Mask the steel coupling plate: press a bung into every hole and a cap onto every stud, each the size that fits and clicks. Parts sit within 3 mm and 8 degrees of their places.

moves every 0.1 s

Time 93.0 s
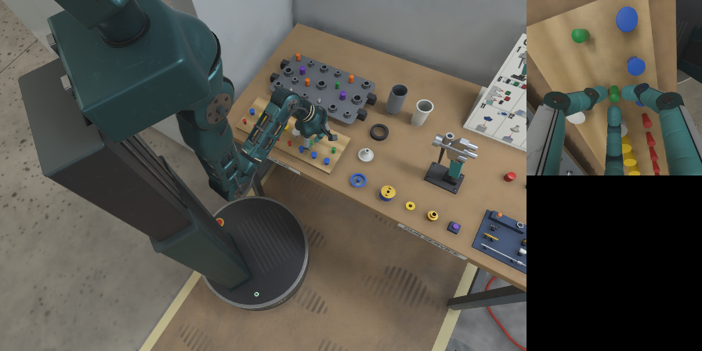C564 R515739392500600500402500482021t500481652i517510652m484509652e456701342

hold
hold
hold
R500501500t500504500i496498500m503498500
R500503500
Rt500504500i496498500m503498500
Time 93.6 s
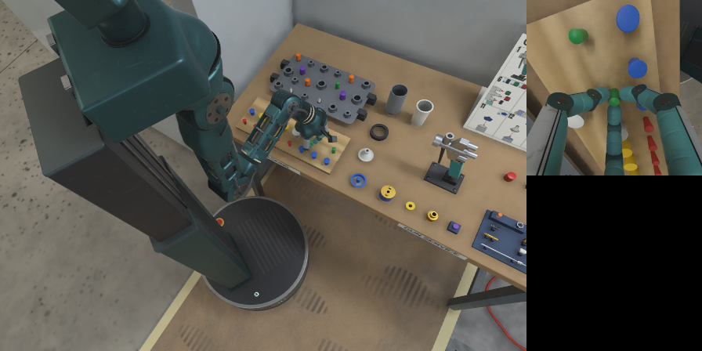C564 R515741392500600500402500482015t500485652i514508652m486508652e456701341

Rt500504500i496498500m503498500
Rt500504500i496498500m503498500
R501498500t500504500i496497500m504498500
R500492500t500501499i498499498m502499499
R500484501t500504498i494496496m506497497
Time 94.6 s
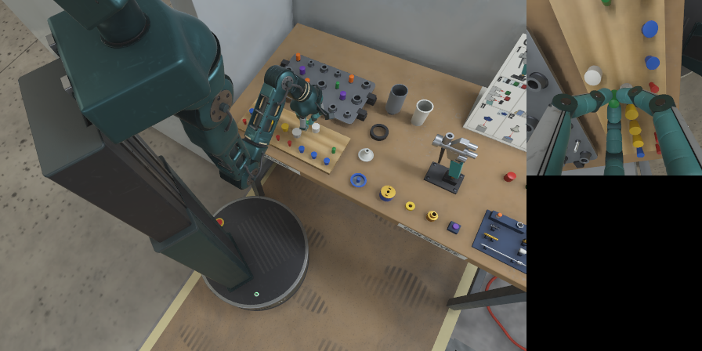C564 R512727405500600500403500477007t500488652i510506652m489506652e463702351

R489497551500495500500
R489500550500496500500
R488500550500497501500
R488500550500497501500
R489500549501496500500
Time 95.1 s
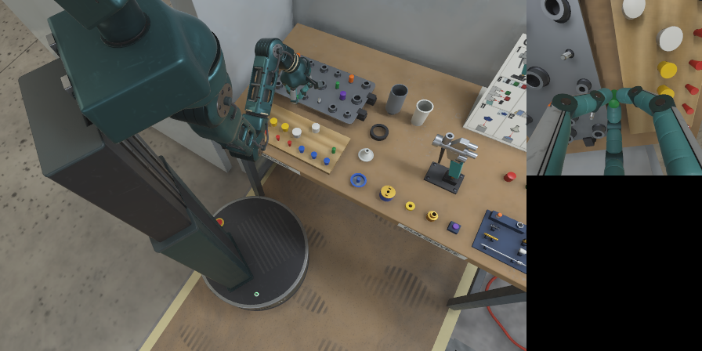C564 R506727429500600499404500471007t500488652i510506652m489506652e469698369

R490500545501496500500
R491499538501497500500
R494499529501498500500
R496500518501498500500
R498500509
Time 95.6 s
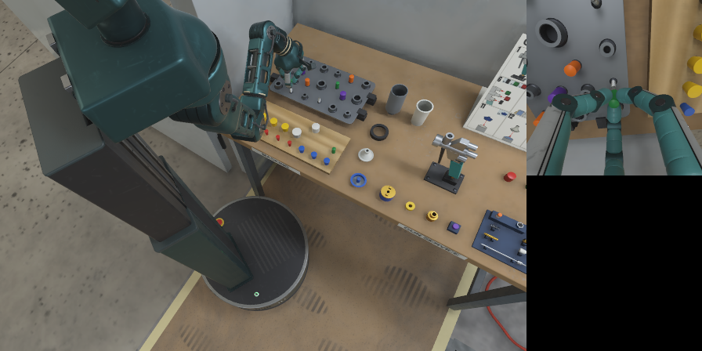C564 R501727447500600500406500466007t500488652i510506652m489506652e470694382

hold
hold
hold
R500507499t500509495i489493493m511493493
R501515499m512492493
R501517499i489493493m512492493
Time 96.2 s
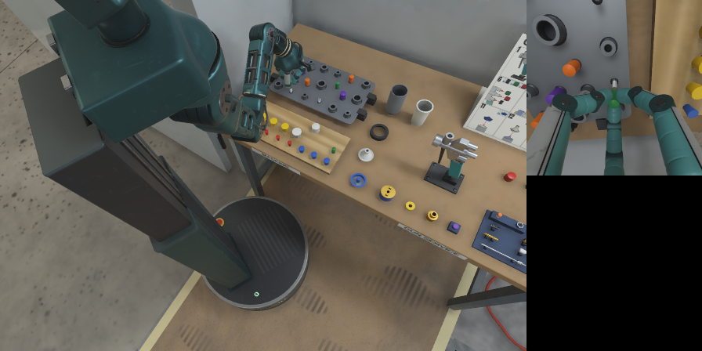C564 R501729448500600500406500465007t500489652i510506652m489506652e469694381

R500516499
R499520499
R500524500m512492492
R500517500m512492493
R499509499i489493494m511492493
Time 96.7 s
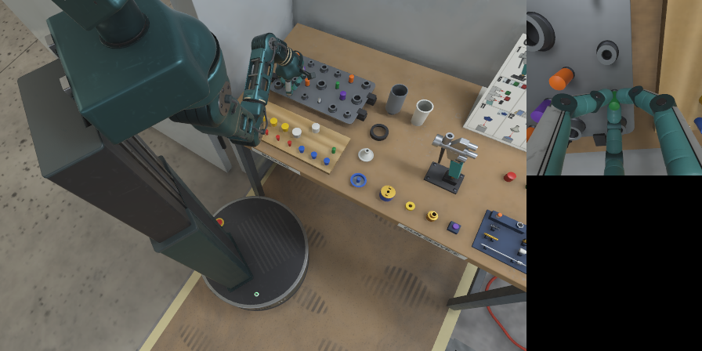C564 R501737447501600501406501465007t500489651i510506651m490506651e469695379

R500502500i488493494
R500496500
R500496500
hold
hold
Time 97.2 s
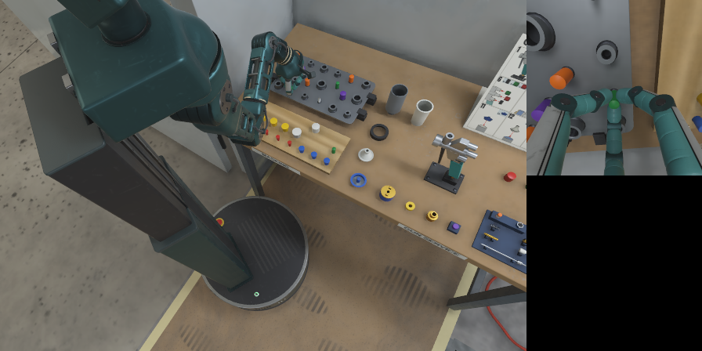C564 R501737447500600500406500465007t500488651i510506651m489506651e469695379

R500499500t500505498i494496497m506496497
R500500501t500501500i501500500m501500500
Rt500499500m499500500
Rt500499499i501501499m499501499
R500501500t500498499i501501499m498501499
R500500500t500497500i502501500m498501500
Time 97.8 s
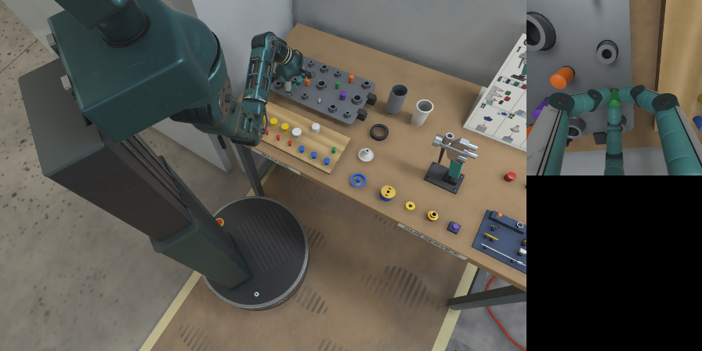C564 R501737447500600500406500465012t500486651i513507651m487507651e469695379

R500493500i502501500m498501500
R500485498i502501500
R504480489500505500500t500498500i502501500m498501500
R510480478500509500500i502501501m498501501
R517486466500512500500t500498501i502501501
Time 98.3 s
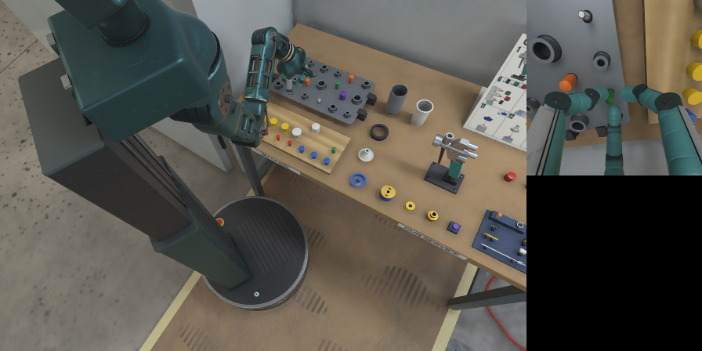C564 R504729442500600501404501473019t500482652i515509652m485509652e469695378

R521494457499512500500
R522499453499513500500
R522500453499514500500
R523500453500514500500
R522500453499514500500
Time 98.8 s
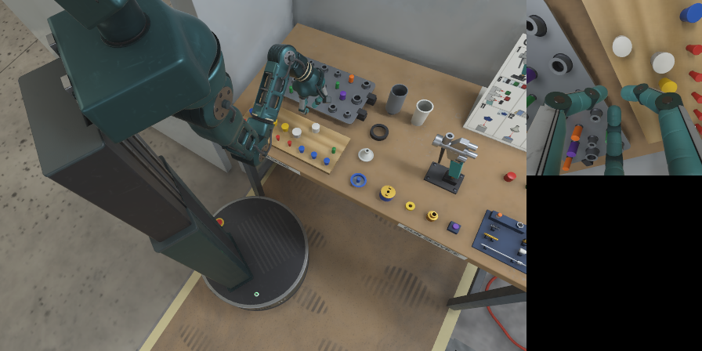C564 R517728417500600501400500498020t500481653i516509652m484509652e470699366

R522501453499513500500
R522500454499512500500
R523500453500512500500
R522501454499512500500
R520505459499511499500
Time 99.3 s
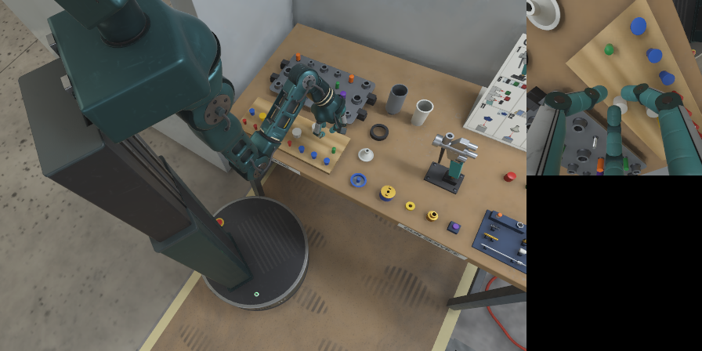C564 R528728395499600501402499518020t500481653i516509652m484509652e470701356

R517508465499510499500
R512509475499510500500
R507508484499509500500
R504504493
R501501498500502499500
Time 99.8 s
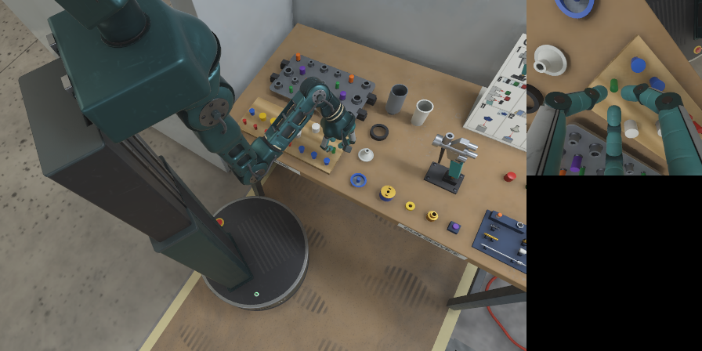C564 R534732384500600500406500533020t500481653i516509652m484509652e469701353

R500500500
hold
R500502500
R500510501
R500518501
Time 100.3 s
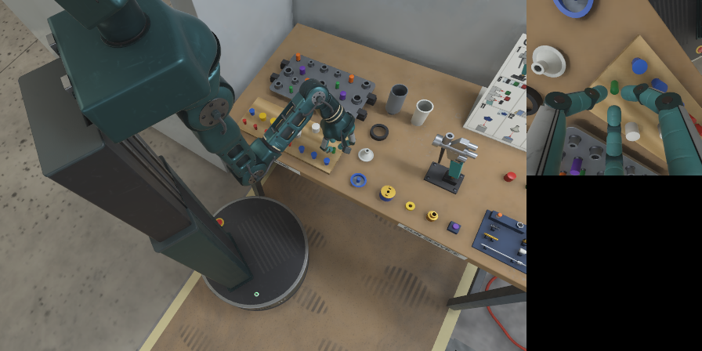C564 R534733384500600500406500534020t500481653i516509652m484509652e468701353

R500519501
R500516500
R500509500
hold
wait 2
R500501500t500505500i496498500m504498500
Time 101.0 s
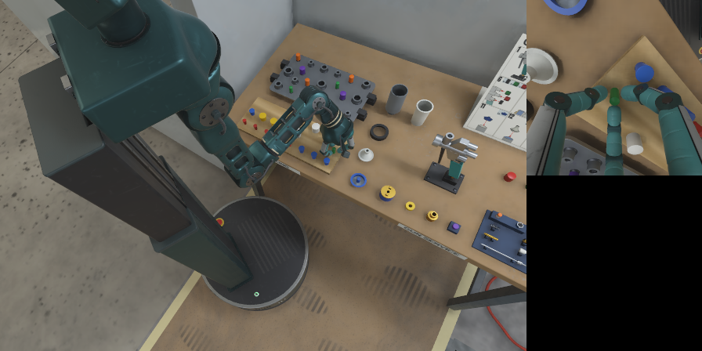C564 R534740384500600500406500534020t500481653i516509652m484509652e467701352

R500503500
Rt500506500i496498500m504498500
Rt500505500i496497500m504498500
Rt500505500i496498500m504498500
R500498500t500502499i499499499m501499499
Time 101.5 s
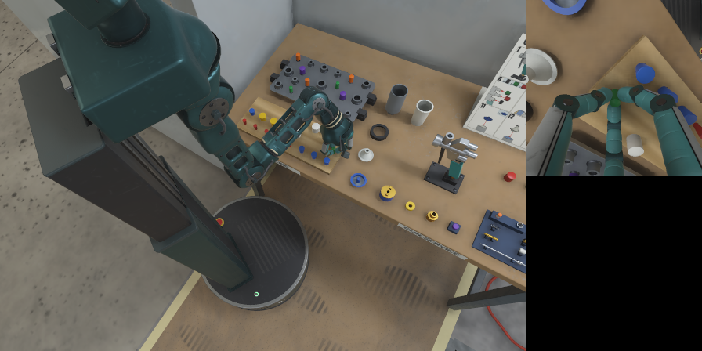C564 R534741384501600500406500534009t500488653i512507653m488507653e466701351

R500492500t500504497i495497496m505497497
R500484501t500508496i490494494m509495495
R499473507500498500500t500509495i488493493m511494494
R498468516500496500500
R496475532500494500500
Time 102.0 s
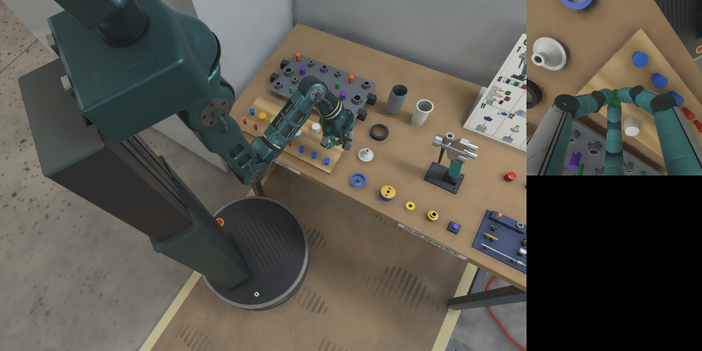C564 R533730387501600500405501531007t500490652i511507652m490506652e470701354

R494486546500493501500
R493494554499493501500
R493498555500493501500
R493500555500493500500
R493500554501493500500
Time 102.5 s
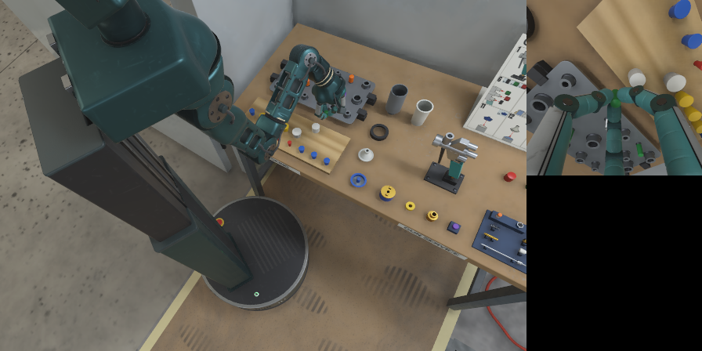C564 R529727414500600499402500519007t500490652i511507652m490506652e477697369

R493499549501494500500
R494499542501495500500
R496500531501495500500
R498500520501495500500
R499500509
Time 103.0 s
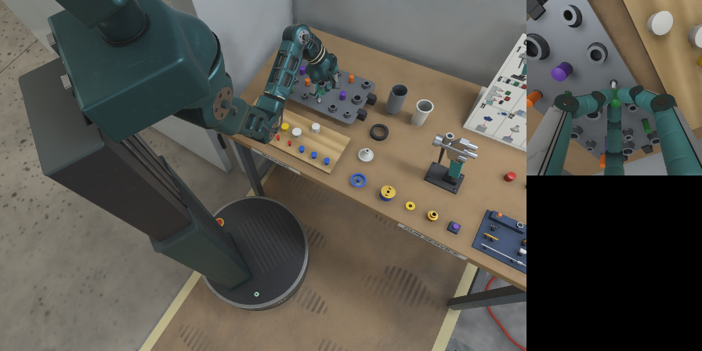C564 R526727432500600500400500510007t500490652i511507652m490506652e479693381

hold
R500500500
hold
R500501500t500508496i487493493m512494493
R501507500t500509495i486492492m513494492
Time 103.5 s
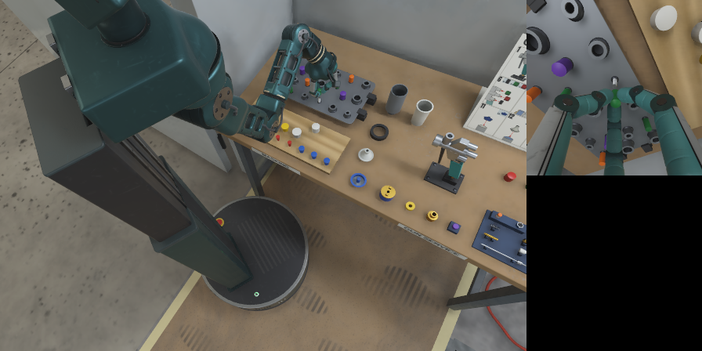C564 R526727434500600500400500508007t500490652i511507652m490506652e479693381

R501514499m513494492
R501516499m512494493
R500515500m512494493
R500519500m512494494
R500524500m512495494
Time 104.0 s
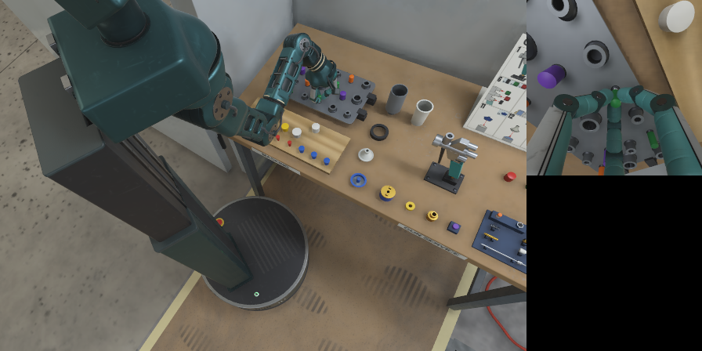C564 R526736434500600500400500508007t500490652i511507652m490506652e478694379

R500517500m512494493
Rt500508496m512495493
R500501500m512495493
R500495500m512495493
R500495500m512495493
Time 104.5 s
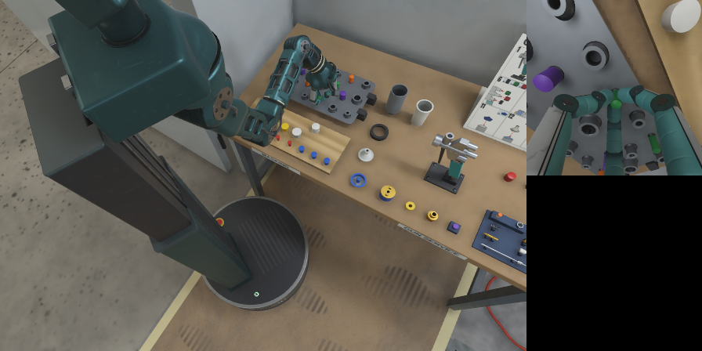C564 R526737434500600500400500508007t500490651i512507652m490506651e478694379

Rm512495493
Rm512495493
Ri485491491m513495493
Rt500506497i488493493m510496495
R500498500t500502499i496498498m503499498
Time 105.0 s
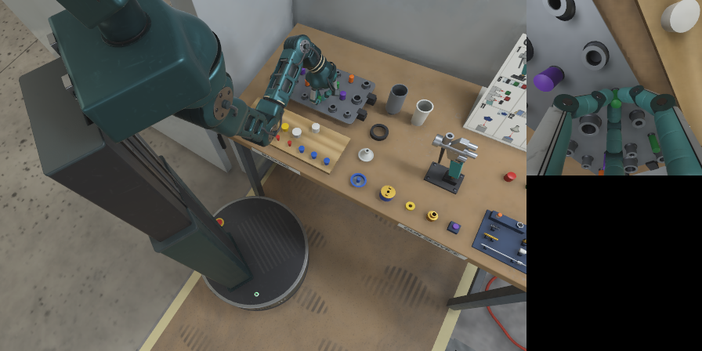C564 R526737434500600500400500508007t500490652i512507652m490506652e478694379

R500500500500500500500t500499500i501500500m500500499
Rt500499500i501501500m499501500
Rt500498500i501501500m499501500
Rt500498500i502501500m498501500
Rt500493500i504502500m495503500
R499495499t500488500i508505499m490506500
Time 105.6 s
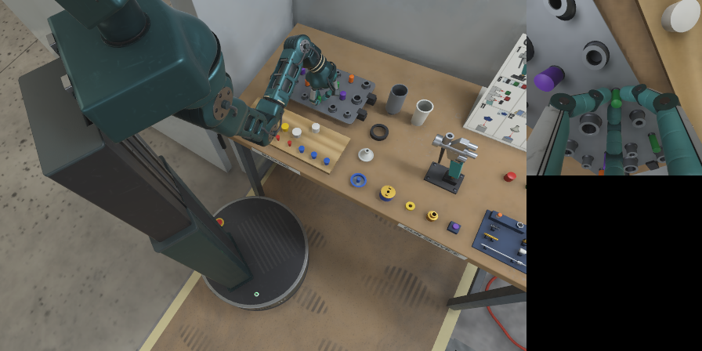C564 R526737434500600500400500508015t500485652i515509653m487508651e478694379

R499489499500499500500i507504500m492505501
R496483499500494500500t500493501m494503501
R491481498500489500500
R481485496500485500500
R472491495500483500500
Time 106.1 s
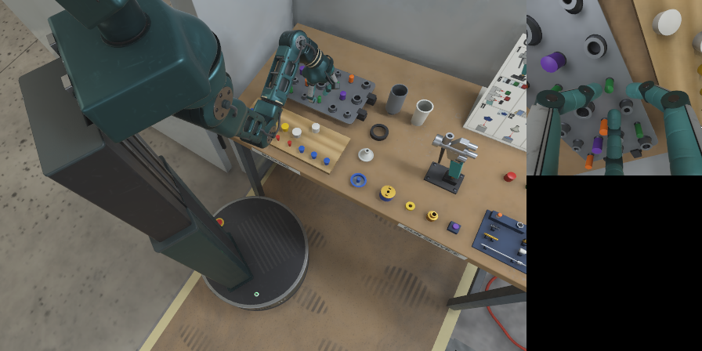C564 R522729433501600501400501494034t500474653i522513653m478513652e476695377

R466496494499483500500
R465499493499483500500
R465500493500483501500
R466500493500482501500
R467500494500482501500
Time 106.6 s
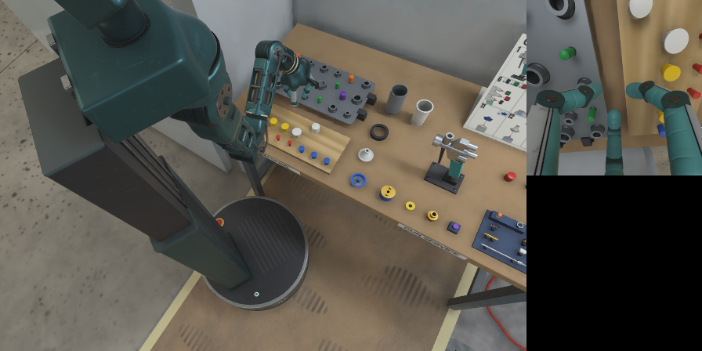C564 R504728429501600500407501463034t500474653i522513653m478513652e468699367

R466501494500483501500
R466501494500483500500
R466501493500483500500
R466502493500483501500
R467503494500484501500
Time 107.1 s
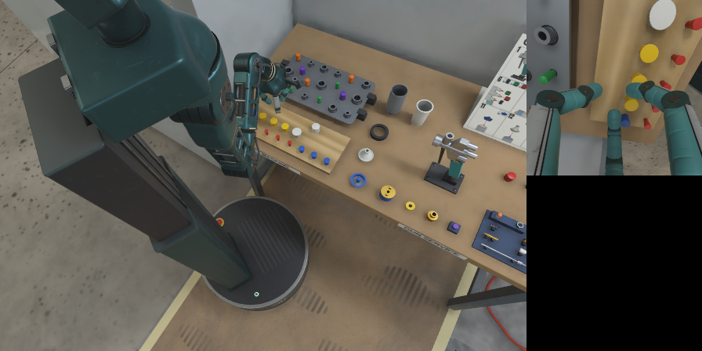C564 R486728425501600500423501436034t500474653i522513653m478513652e462701356

R471506495500485501500
R476509496500486500500
R482509497500487500500
R489506498500488501500
R495503499500493501500
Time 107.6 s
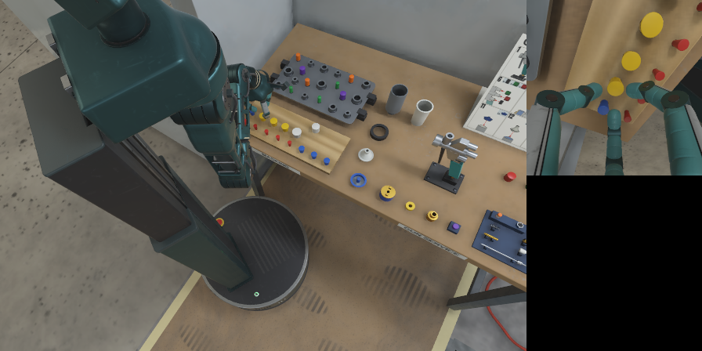C564 R475732423501600500441501419034t500474653i522513653m478513652e461702349

hold
hold
hold
R500510499
R500520499
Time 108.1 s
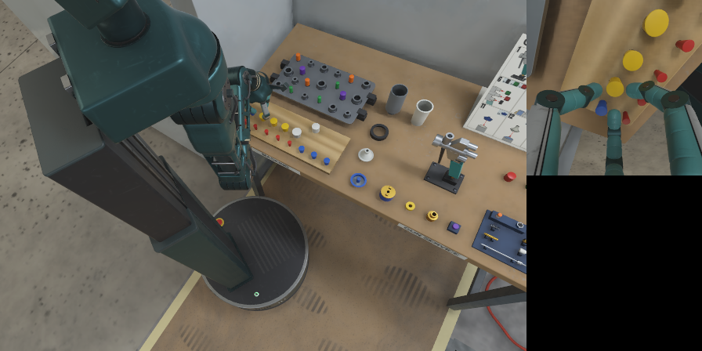C564 R474735423500600500443500418034t500474653i522513653m478513652e461702348

R500521499
R500516500
R500509500
R500503500
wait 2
R500501500t500506500i495497500m504498500
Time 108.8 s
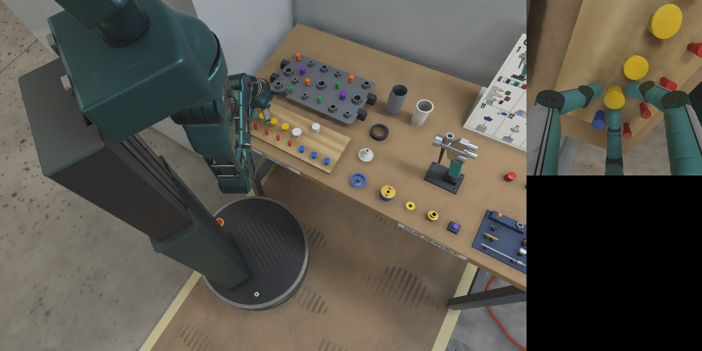C564 R474740423500600500443500418034t500474653i522513653m478513652e461702345

R500502500
Rt500506500i495497500m504498500
Rt500506500i495497500m504498500
Rt500506499i495497499m504498500
R500499500t500500499i499500499m504498500
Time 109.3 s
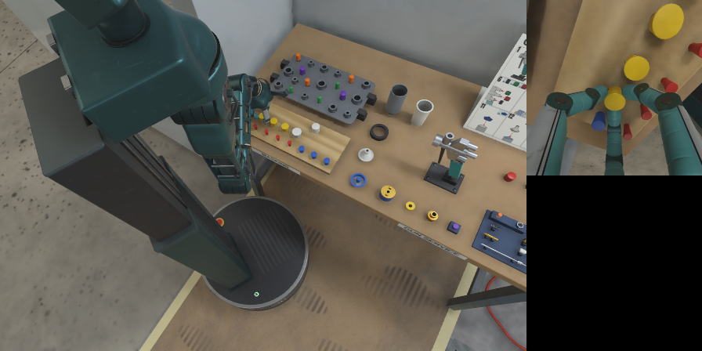C564 R475741423500600500443500418022t500482653i517510654m483510653e461702345

R500493500t500504498i495497497m503498498
R500484501t500508497i491495496m507496496
R502474504500501500500t500509497i490494496m507496496
R505468509500503500500
R512471521500505500500
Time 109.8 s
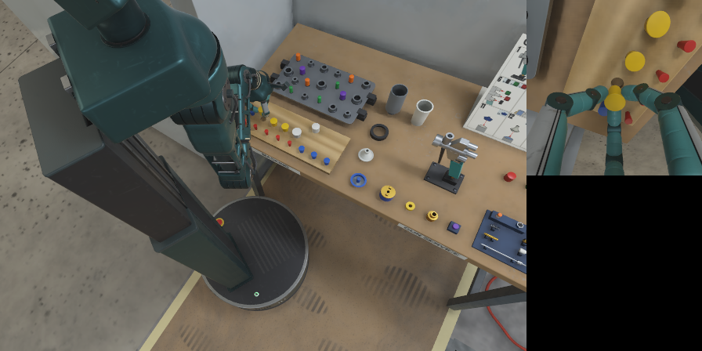C564 R475731424500600501441501419020t500482653i516509653m484509652e461702350

R518478533499505500500
R523488540499506500500
R524496543500507500500
R525499544500506500500
R524499544500505500500t500509496i489493495m509495496
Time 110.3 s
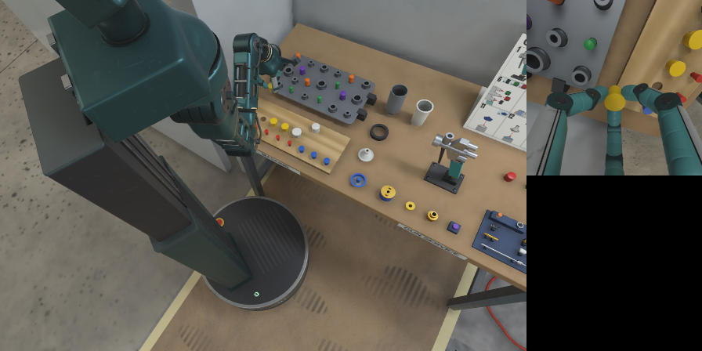C564 R486725445500600499433499426020t500482653i516509653m484509652e465697374

R524499544501505499500t500510496i488493494m510494495
R524500543501505499500
R522500539501505499500
R519500534501505500500
R514500525501505500500i488492494
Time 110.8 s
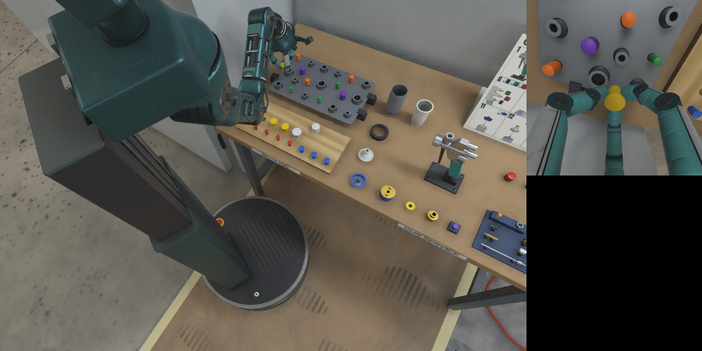C564 R497725467500600499426499432019t500483653i516509653m484509652e471687394

R509499516501504499500
R504500507501502499500
Rt500507497i491494496m507496497
R499500500
hold
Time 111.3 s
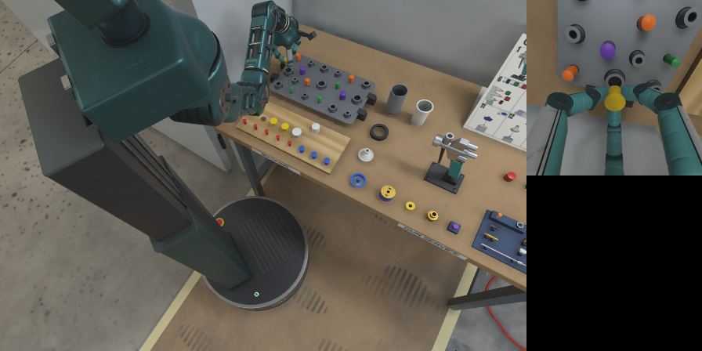C564 R500725471500600500424500435020t500483653i516509653m484509652e472685397

R500502500t500509496i488493494m510494495
R500511500t500516492i481488488m518490490
R500521499t500522488i473484482m525486484
R500521499
R500517500m524486484
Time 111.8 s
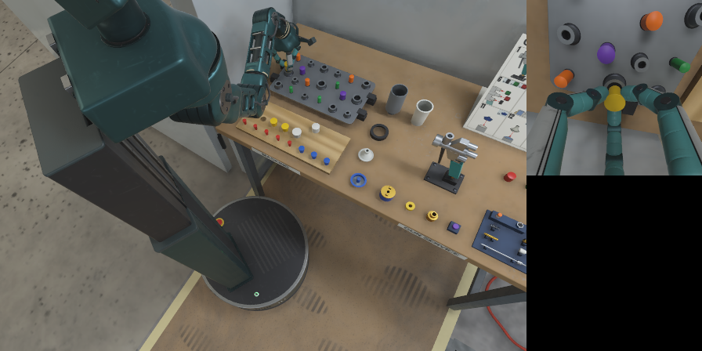C564 R500731471500600500424500435018t500483653i515509652m485509652e472686396

R501518500
R500522500
R500517499t500522488i472483481m525485483
R500515500t500525486i469482478m528484480
R500507501t500528483i467481475m531482476
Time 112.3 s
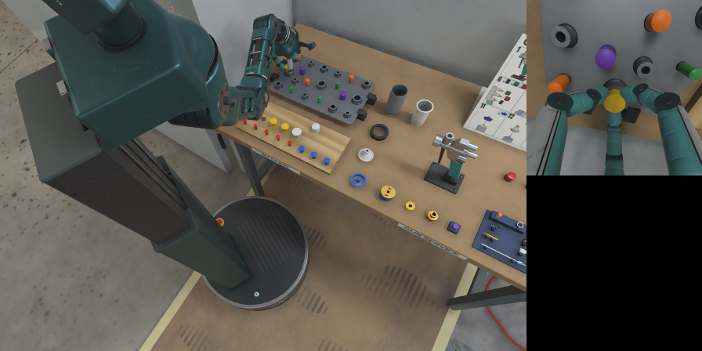C564 R500735471501600502424502435017t500484652i515509651m485509651e472686396

R500498500t500529482i466480473m533481474
R500497500
R500497500
hold
hold
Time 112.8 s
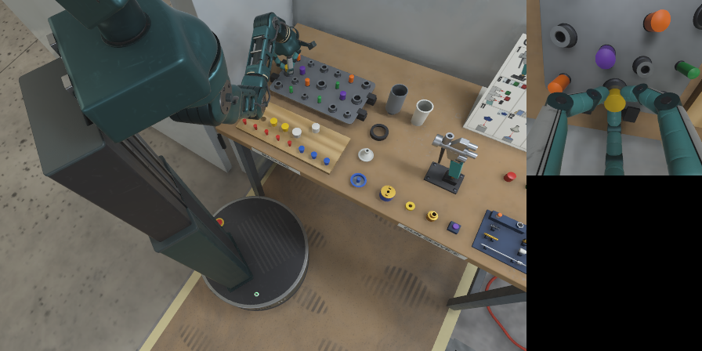C564 R500735471500600500424500435017t500484652i515509652m485509651e472686395

R500499500t500515493i481489489m518490490
R500500500t500499500i499500500m501500500
Ri501500500m499500500
Rt500499500m499500500
Rt500499499i501501499m499501499
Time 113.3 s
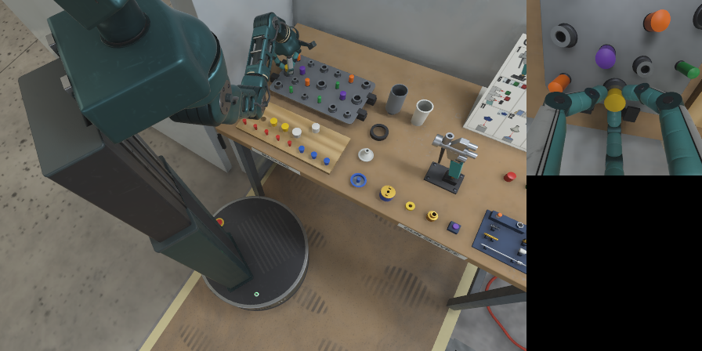C564 R500735471500600500424500435022t500481653i517510652m483510652e472686395

Rt500498499i502501499m499501499
Rt500493500i505503500m494503500
R500499500i505503500
R500492500i503502500m497502501
R499484498500501500500i501501500
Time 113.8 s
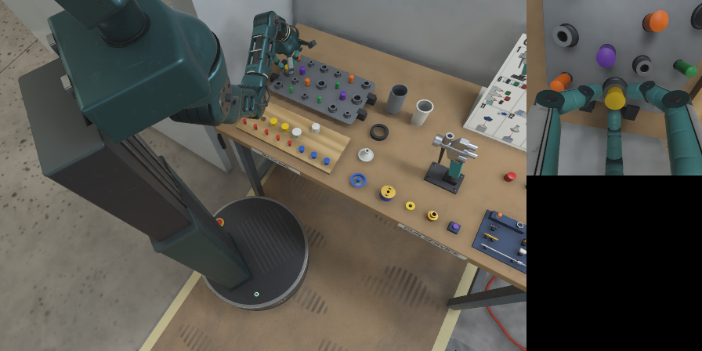C564 R500733471500600500424500435035t500474652i522513652m478513652e472686396

R495482485500502500500
R490485469500504500500
R486492455500505500500
R484497448499505500500
R483501444499504501500
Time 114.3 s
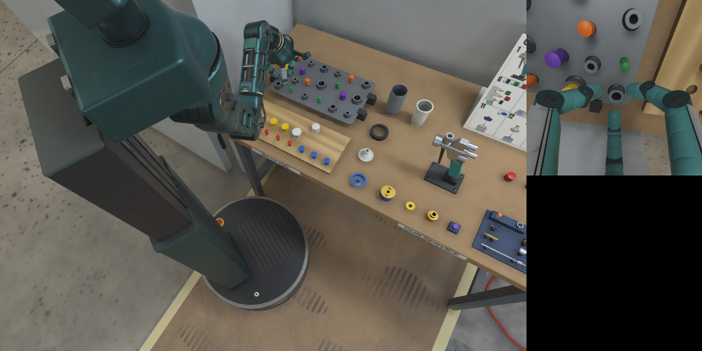C564 R494727451501600501419501441035t500474652i522513652m478513652e468694383

R483501444499505501500
R482501443499505500500
R483502445499505500500
R484506450
R487509458499503501500
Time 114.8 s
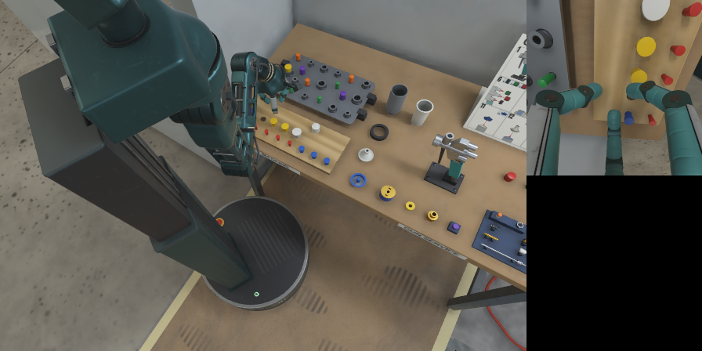C564 R486729423500600501415501447035t500474652i522513652m478513652e462701358

R491511469499503500500
R495510481499502500500
R497506491499501500500
hold
hold
hold
